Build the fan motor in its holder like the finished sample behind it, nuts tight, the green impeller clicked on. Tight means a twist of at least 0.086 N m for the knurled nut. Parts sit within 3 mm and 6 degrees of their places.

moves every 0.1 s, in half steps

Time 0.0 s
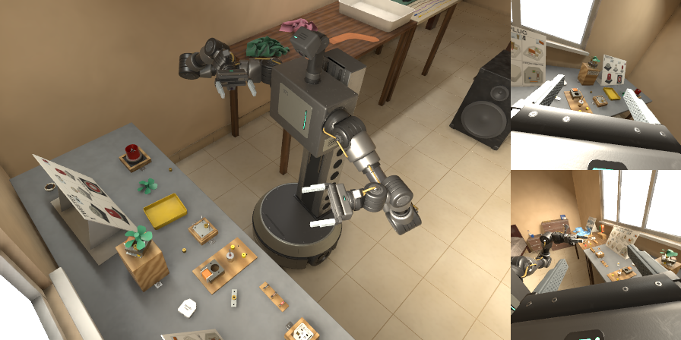C547 R487688514532507406407486467110e425718611 L544723414401507485484482597110e642769439

hold
R500496500 L500496500
R500484500e500484500 L500484500e500484500
R500466500e500468500 L500466500e500468500
R500452502e500452500 L500452500e500452498
R502446502e500446500 L500444502e500446496
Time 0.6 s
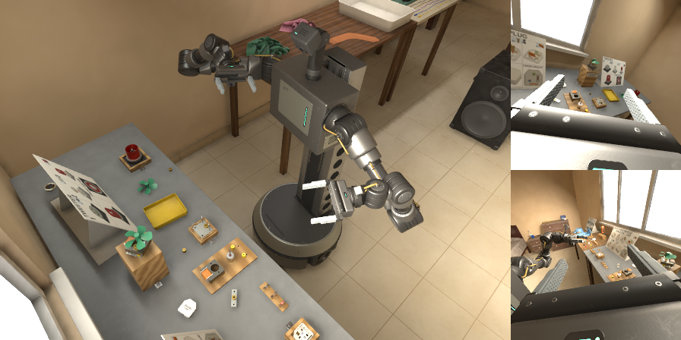C547 R487683514532507406407486467110e425713611 L544717414401507485484482597110e642764438

R500446500e500446500 L500446502e500446496
R500450500e500450498 L500450500e500450498
R500452500e500454498 L500454500e500454500
R500454500e500454500 L500454500e500454500
R500456500e500456500 L500456500e500458502
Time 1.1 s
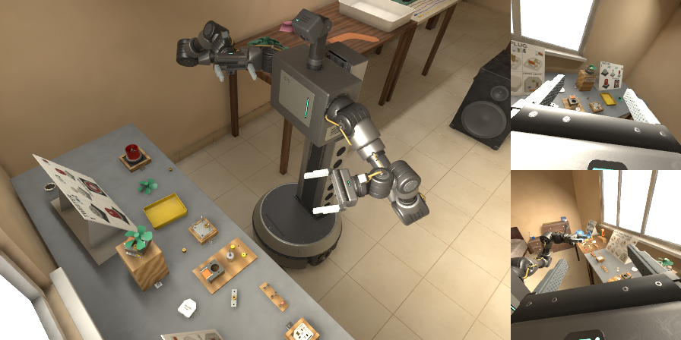C547 R487670514532507406407486467110e425700611 L544704414401507485484482597110e642751438

R500456502e500456500 L500456500e500456502
R500460502e500460500 L500460500e500460504
R500472500e500470502 L500472500e500470508
hold
R500498500
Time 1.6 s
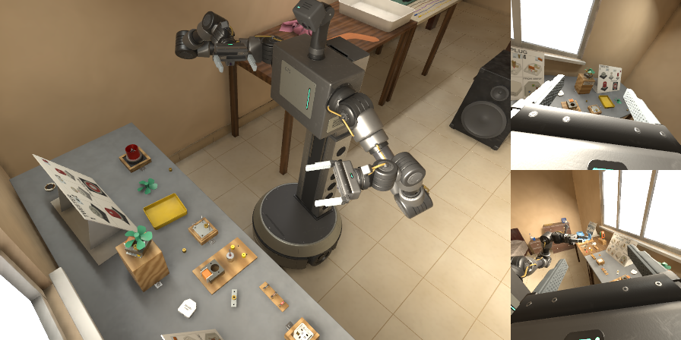C547 R488662514532507406407486467110e425692611 L544696414401507485484482597110e642743439

L500500500
hold
hold
hold
B500500496
B500500485
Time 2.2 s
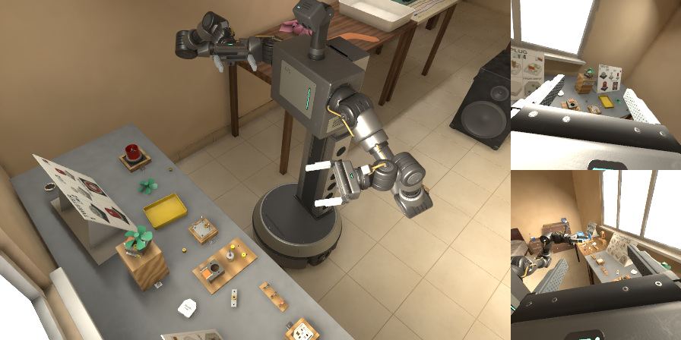C547 R487662515532507406407486467110e425692611 L544696414401507485484482597110e642743439

B500500471
L496498502 B500500458
L496498504 B500500446
R498500504 L496498504 B500500436
R498500504 B500500429
